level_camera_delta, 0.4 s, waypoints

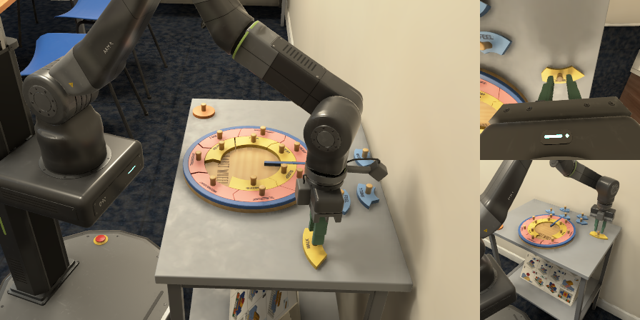R 152 641 669, 0 100 0, 5 0 -100, 24. Camera 681, 1 59 81, 100 -2 0

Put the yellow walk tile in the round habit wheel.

R500517500
